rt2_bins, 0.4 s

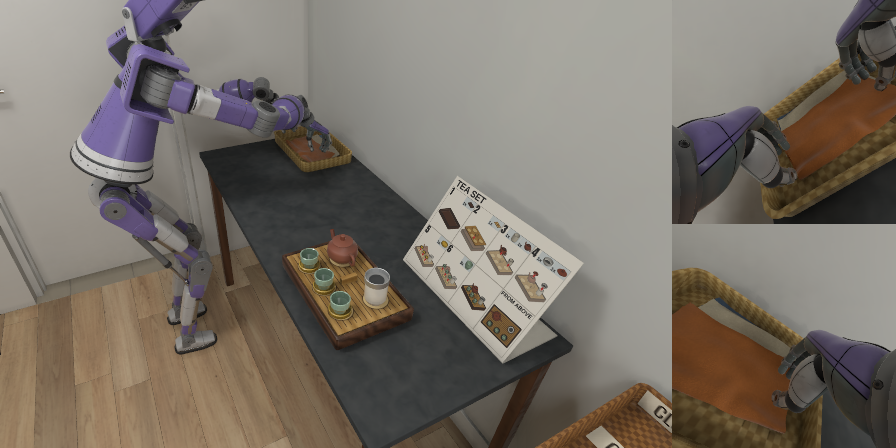R 641 1 817, -6 0 -100, 100 0 -6, 27, tips 15 27 123, 21 69 125, 4 69 126, -13 70 122. L 591 188 833, 2 0 -100, -100 0 -2, 30, tips 15 -24 125, 21 -69 126, 4 -69 125, -12 -70 121. Base. Camera -65 -1518 1636, 38 72 -59, 89 -45 3

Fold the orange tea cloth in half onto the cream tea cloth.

0 113 123 128 128 115 128 174 128 128 128 127 128 128 128 128 127 128 128 128 129 128 120 127 125 128 175 128 128 128 128 128 128 128 128 128 128 128 128 128 128 128
